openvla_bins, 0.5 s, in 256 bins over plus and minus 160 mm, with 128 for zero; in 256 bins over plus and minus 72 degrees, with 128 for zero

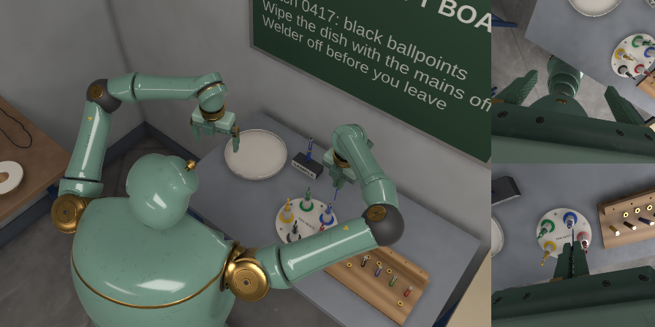R 280 63 1316, 3 61 79, 72 54 -44, 4. L -84 -62 1270, 3 61 79, 93 27 -24, 110. Base. Camera 2166, -3 -61 -79

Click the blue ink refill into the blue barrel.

124 126 131 128 128 128 0 128 128 128 128 128 128 255 128 128 128
